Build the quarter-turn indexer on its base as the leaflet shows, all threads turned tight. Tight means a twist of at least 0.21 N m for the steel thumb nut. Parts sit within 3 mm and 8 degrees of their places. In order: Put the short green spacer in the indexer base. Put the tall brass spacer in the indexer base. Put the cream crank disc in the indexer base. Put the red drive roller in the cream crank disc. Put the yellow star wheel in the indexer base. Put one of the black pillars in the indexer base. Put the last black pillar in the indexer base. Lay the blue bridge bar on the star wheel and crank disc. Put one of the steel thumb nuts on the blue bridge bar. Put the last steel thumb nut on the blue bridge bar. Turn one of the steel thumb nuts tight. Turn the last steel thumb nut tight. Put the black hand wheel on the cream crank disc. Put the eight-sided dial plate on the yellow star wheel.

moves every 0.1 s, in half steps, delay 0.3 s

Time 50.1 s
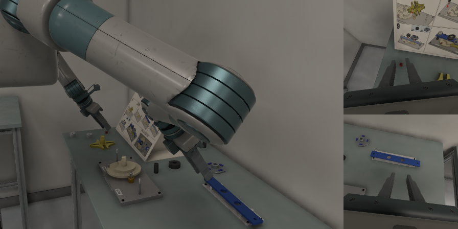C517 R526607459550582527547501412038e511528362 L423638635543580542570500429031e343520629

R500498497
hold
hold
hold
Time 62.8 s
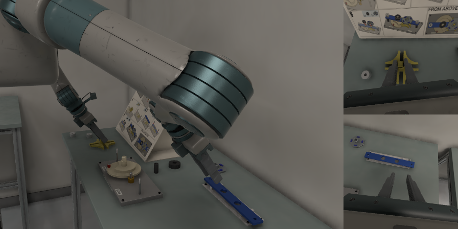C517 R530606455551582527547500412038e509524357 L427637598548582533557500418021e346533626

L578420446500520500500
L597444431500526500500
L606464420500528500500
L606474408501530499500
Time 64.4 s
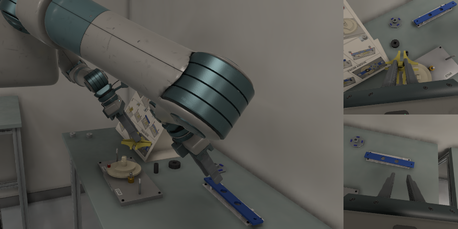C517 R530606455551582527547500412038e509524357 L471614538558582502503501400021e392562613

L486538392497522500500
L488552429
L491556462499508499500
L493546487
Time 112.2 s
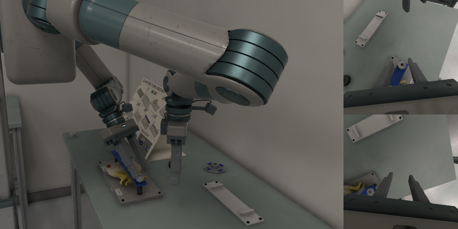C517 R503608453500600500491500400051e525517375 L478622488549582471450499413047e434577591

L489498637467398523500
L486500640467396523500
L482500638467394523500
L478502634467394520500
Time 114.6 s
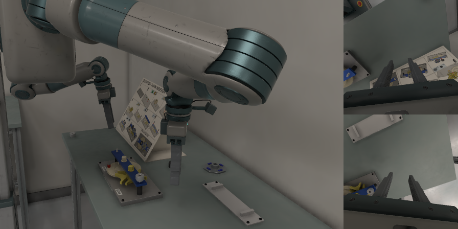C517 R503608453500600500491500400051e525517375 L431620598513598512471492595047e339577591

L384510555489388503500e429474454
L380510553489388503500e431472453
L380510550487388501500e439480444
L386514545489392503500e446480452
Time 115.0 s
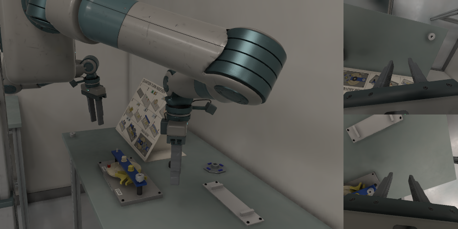C517 R503608453500600500491500400051e525517375 L415622607507599509423499564047e328571589

L403520537489400503500e462488456
L426534529491424503500e478498463
L450554520496456501500e490506466
L469562510
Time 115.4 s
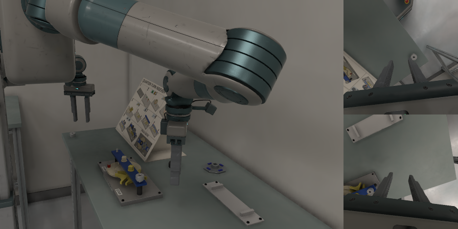C517 R503608453500600500491500400051e525517375 L395624616502600503400501503047e317567580

L484558504
L493540501
L497522500
hold
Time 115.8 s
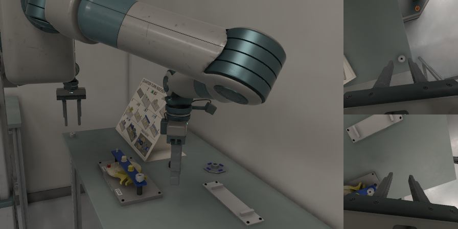C517 R503608453500600500491500400051e525517375 L385633620500600499405500470047e314568573

hold
hold
hold
hold
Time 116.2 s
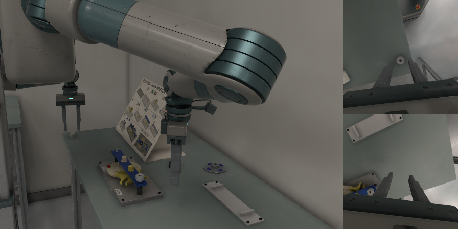C517 R503608453500600500491500400051e525517375 L384638620500600500405500470047e315568572

hold
L500498497
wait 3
L499516499
L499530499
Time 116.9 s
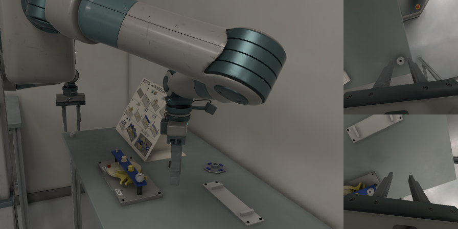C517 R503608453500600500491500400051e525517375 L384637620500600500405500470047e315568572

L499538499
L500532500
L500520500
hold
hold
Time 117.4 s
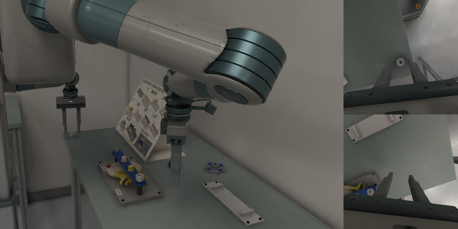C517 R503608453500600500491500400051e525517375 L385642620500600500405500470047e316570571

hold
L499498499500498500460
L499498499500498500460
L499500499500500500470
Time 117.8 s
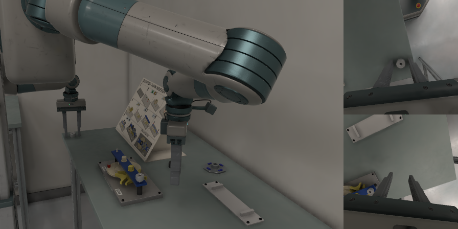C517 R503608453500600500491500400051e525517375 L385644620500600500405500470047e316571571

hold
hold
hold
hold
R494500505500492500496 L500476497
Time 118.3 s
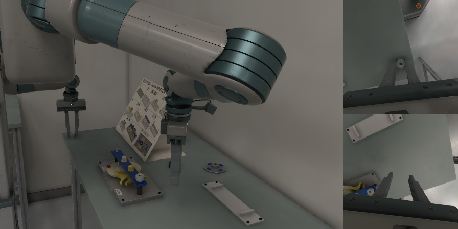C517 R503608453500600500491500400051e525517375 L385644620500600500405500470026e316571570

R491500511500482500500 L507452493
R488502519500470500500 L527430482
R485502525500462500500 L549426467
R482504528500456500500 L575438451500502500500e536518532
R482504531500452500500 L594456439e541508558
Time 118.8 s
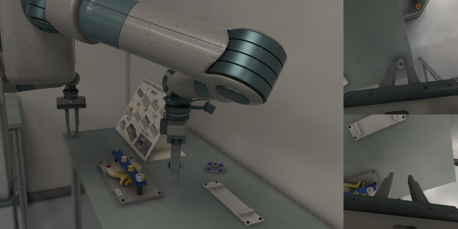C517 R503608455500600500497500400047e526517376 L386639620500600500405500469026e316570571

R481504532500450500500 L604470429e543492586
R481502532500450500500 L603476422499502499500e550486599
R478502532500450500500 L600480417499504499500e562494592
R476502533500450500500 L597480411e577498590
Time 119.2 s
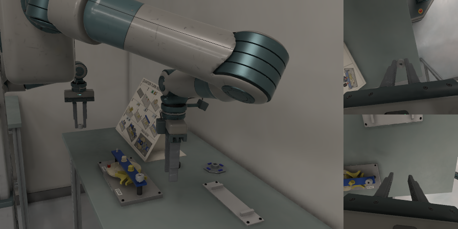C517 R500609459500600500523500403047e529518382 L399630611499600501405500470026e320572576

R475502532500452500500 L595480405497504497500e589500589
R476502530500452500500 L589480402e602504582
R476500530500452500500 L585480398e613512570
R474500530500450500500 L579480395497502500500e624518556
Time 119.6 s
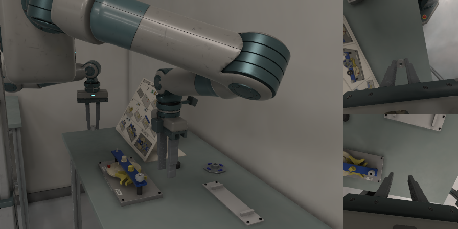C517 R497610465500600500551500414047e533519392 L416627597499600501404500472026e331571592

R474500530500450500500 L575480390497504500500e633524539
R472500529501450501500 L570480387e639528525
R472498529501452501500 L566480383e644530513
R471498527501452501500 L561482382497504500500e650526504
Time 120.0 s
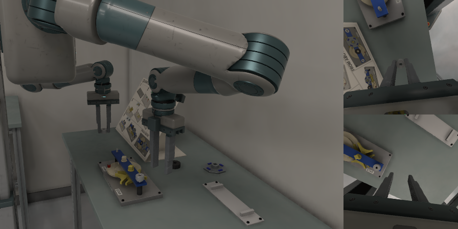C517 R493610471500600499574499433047e536519402 L431623580500600501404500473026e349573605

R472498529500450500500 L556484384e642532484
R472498529500450500500 L548490391e627530471
R471496527500450500500 L536504413500502500500e592528466
R470496526500452500500 L526518440
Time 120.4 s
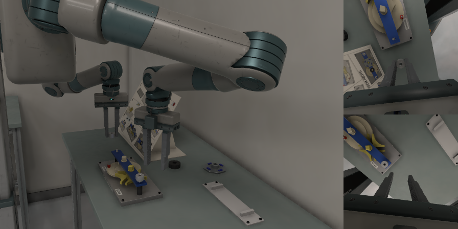C517 R488610477500600500592500460047e539519414 L444620558500600501403500475026e379579607

R470496526500452500500 L512524466
R468496527500452500500 L505522485
R470496526500450500500 L500514494499500499500
R471496525500450500500
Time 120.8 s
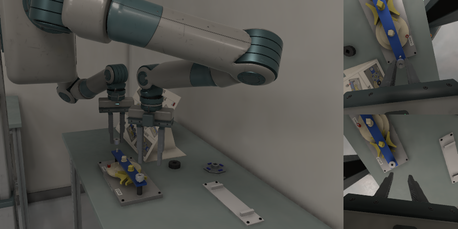C517 R484610481500600500599500485047e540518422 L449622547500600501403500476026e390583602

R475502521500452500500
R477514516500458500500
R481536512501470501500
R487554510
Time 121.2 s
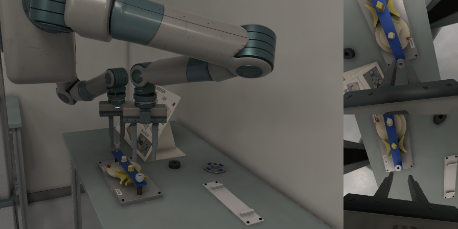C517 R479609486500600500599500515047e541517434 L449624546500600500403500476026e390584601

R493558504
R496550501
R497530500
hold
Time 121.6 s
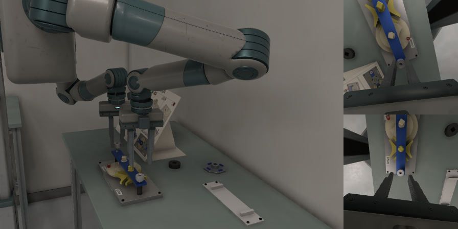C517 R476616488500600500595500531047e540519440 L449624546500600500403500476026e390584601

hold
R497500497
hold
hold
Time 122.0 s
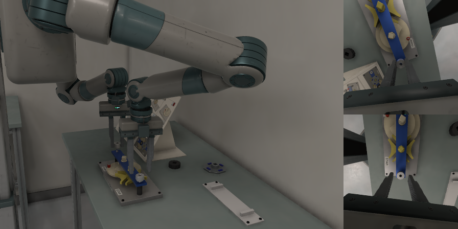C517 R476621488500600500595500531047e539524440 L449624546500600500403500476026e390584601

R499506499 L499500499
R499514499 L497504497
R499522499 L497508497
R499522499 L497510497
R499520499 L499510499
R499518499 L497508500
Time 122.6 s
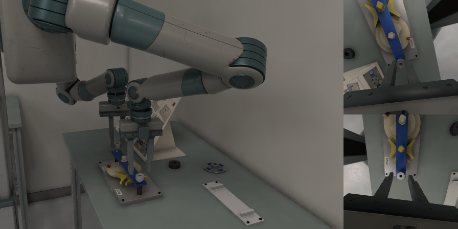C517 R476622488500600500595500531047e539525440 L449625546500600500403500476026e390584601

R497514497 L497508500
R497512497 L499508499
hold
L499502499
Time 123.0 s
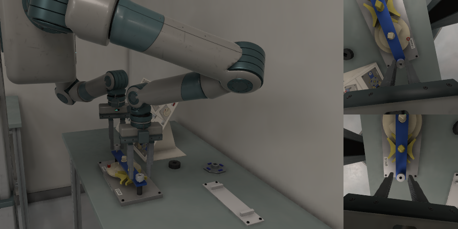C517 R476626488500600500595500531047e538527440 L449627546500600500403500476026e389584600

hold
hold
R499498499500500500460
R499498499500500500460
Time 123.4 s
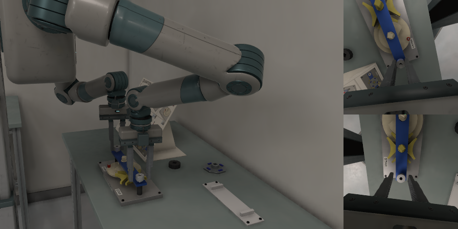C517 R476628488500600500595500531047e538528440 L449628546500600500403500476026e389584600

R500498500500500500467
hold
hold
hold
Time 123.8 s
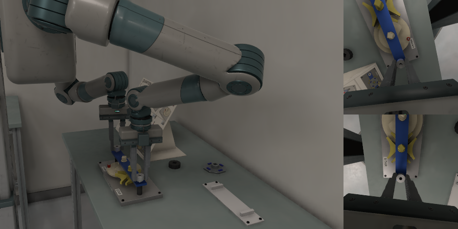C517 R476628488500600500595500531027e538528440 L449628546500600500403500476026e388584600

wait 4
R497498500500544500500 L499500499500544500500
R497498500500588500500 L499500499500588500500
R497498500500620500500 L499500499500620500500e548450562
R497498500500630500500 L499500499500630500500
R497498500500634500500 L499500499500634500500
R497498500501634499500 L499500499500634500500
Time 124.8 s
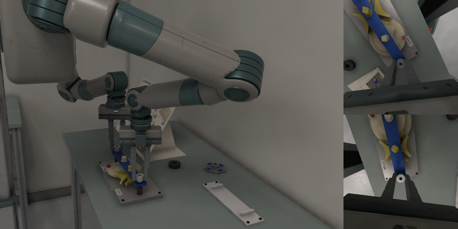C517 R476628488500600500600500501027e537531437 L449628546500600500400500506026e391582603

R497498500501634499500 L499500499500634500500e552448544
R497498500500634500500 L499500499500632500500
R497498500500636500500 L499500499500632500500
R497498500500636500500 L499500499500634500500
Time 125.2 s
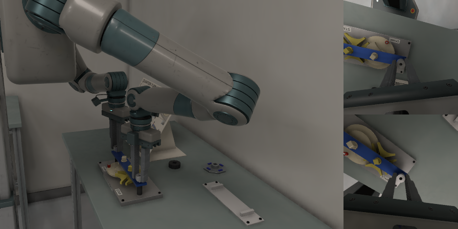C517 R476628488500600500565500424027e530546425 L449628546500600500442500582026e401571615

R497496500500634500500 L499500499500634500500e553448530
R499496499500634500500 L499500499500634500500
R499496499501634499500 L499500499500632500500
R499496499501636499500 L499500499500632500500
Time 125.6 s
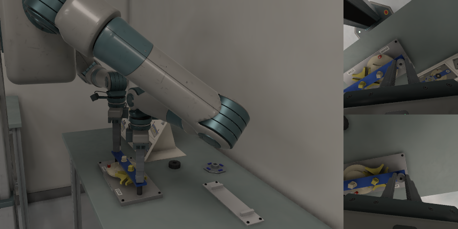C517 R476628488500600500491500400027e523557418 L449628546500600500518500598026e409562621

R499496499500634500500 L499500499500634500500
R499496499500634500500 L499500499500634500500e555446514
R499496499500634500500 L499500499500634500500
R499496499500634500500 L499500499500632500500
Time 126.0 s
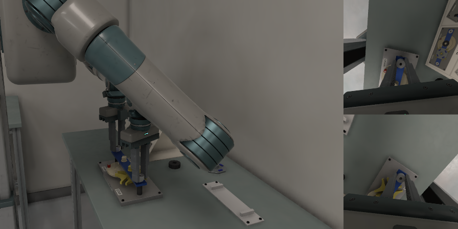C517 R476628488500600500429500429027e516565414 L449628546500600500576500565026e416556624

R499496499501634499500 L499500499500632500500
R499496499501634499500 L499500499500634500500e559444502
R499496499500634500500 L499500499500634500500
R499496499500632500500 L499500499500634500500
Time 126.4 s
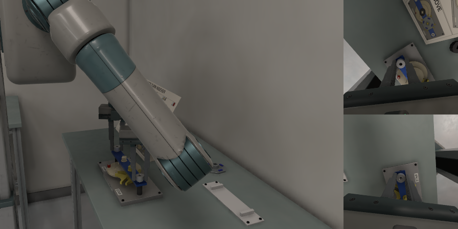C517 R476628488500600500400500501027e505574410 L449628546500600500600500491026e425547626

R497496500500632500500 L499500499500634500500
R499496499501634499500e428542502 L499498499500634500500
R499496499501634499500e456524503 L499498499500632500500
R499496499500626500500e484508501 L499498499500626500500e570436478
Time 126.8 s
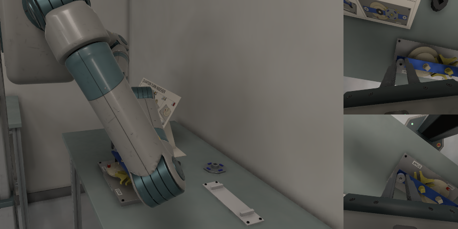C517 R476628488500600500438500579027e488587409 L449628546500600500555500416026e437535626

R499496499500588500500e499500501 L499498499500588500500
R497496500500546500500 L499498499500546500500
hold
hold
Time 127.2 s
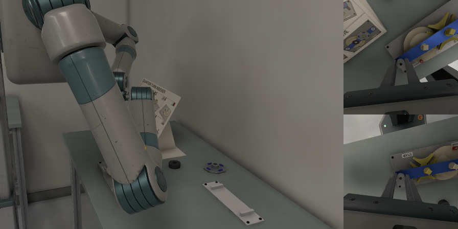C517 R476628488500600500506500600027e482590409 L449628546500600500486500401026e448525623

hold
hold
R497496500500500500515 L499498499500502500516
hold
hold
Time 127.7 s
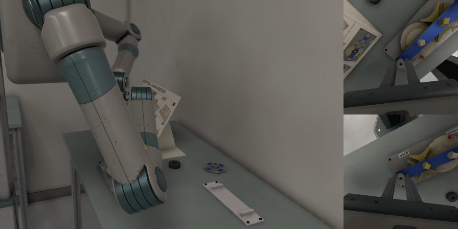C517 R476628488500600500513500599027e482590409 L449628546500600500480500402026e449524622

hold
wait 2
R497498497500476500500 L497500497500476500500e470528512
R499498499500434500500 L499500499500434500500e440556521
R499498499500398500500 L497500500501396499500
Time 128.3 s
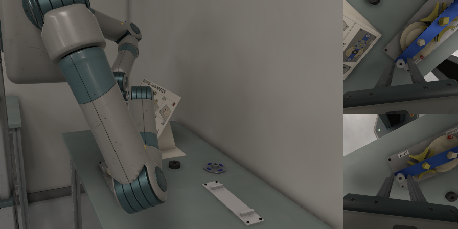C517 R476628488500600500513500599042e482590409 L449628546500600500479500402042e449524622

R499500499500376500500 L499498501501374499500
R499500499500370500500 L497498500501368499500
R500498497501368501500 L499498499501368499500
R499498496500368503500e582436508 L499500499501368499500
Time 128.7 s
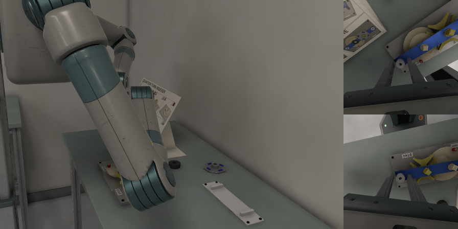C517 R476628488500600500482500598042e489586409 L449628546499600500510500400042e442531625

R497498497499368501500 L497500500501366499500
R497498497499366501500 L497500500500366497500
R499498499500366500500 L497500500500366497500
R499498499500370500500 L499498499499370499500
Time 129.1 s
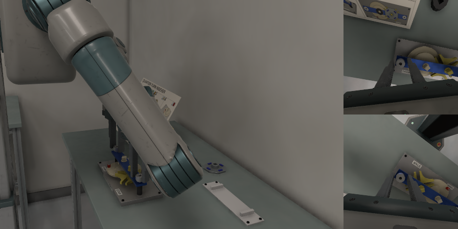C517 R476628488501600500418500557042e502577409 L449628546499600500577501436042e431542626

R499498499500374500500 L499498499500374500500e456542489
R499498499499376501500 L499498499500376500500e469532491
R499498499499372501500 L499500499501372499500
R499500499499370501500 L499500499501370499500
